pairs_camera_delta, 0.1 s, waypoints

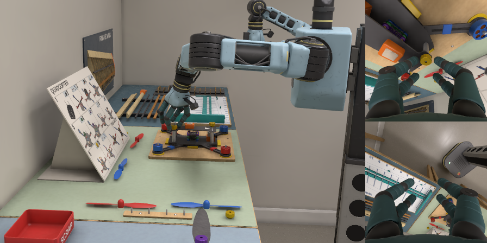R 294 -249 1962, -2 97 26, 45 24 -86, 42, tips 19 -29 131, 19 29 131, -19 29 131, -19 -29 131. L -40 3 1633, -25 83 49, -75 16 -65, 27, tips 19 22 131, 19 -22 131, -19 -22 131, -19 22 131. Base. Camera 509, 2 -97 -26

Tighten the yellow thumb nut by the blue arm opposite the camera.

R: position x=+0 y=+0 z=+1 thumb thumb_x=+0 thumb_y=-1 thumb_z=+1 index index_x=+0 index_y=+0 index_z=+0 middle middle_x=+0 middle_y=+0 middle_z=+0 ring ring_x=+0 ring_y=+0 ring_z=+0 | L: position x=-5 y=+1 z=-5 rotation rx=+0.8 ry=-25.2 rz=-6.3 grip=+1 thumb thumb_x=+0 thumb_y=+1 thumb_z=+0 index index_x=+0 index_y=+0 index_z=+0 ring ring_x=+0 ring_y=+0 ring_z=+0 | base forward=+0 left=+0 turn_left=+0.0
